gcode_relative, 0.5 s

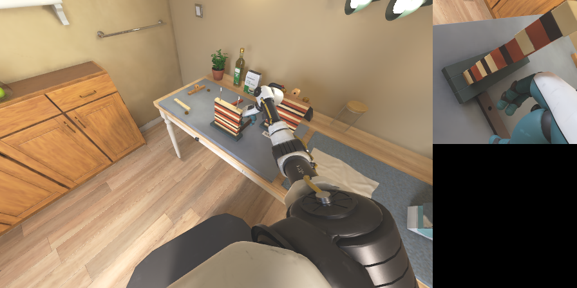R 541 -508 88, 4 -18 -98, 70 70 -10, 34, tips 14 22 124, 24 72 126, 7 71 125, -10 41 66, -21 39 60. Base. Head -29 49. Camera 80 -43 666, 55 -31 -78, -48 -88 2

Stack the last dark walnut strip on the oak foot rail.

G91 G1 X-1.2 Y0.3 Z1.0 A0.0 B-0.1 C0.0 S34.8
M100 (base) 37.7 28.5 -3.5
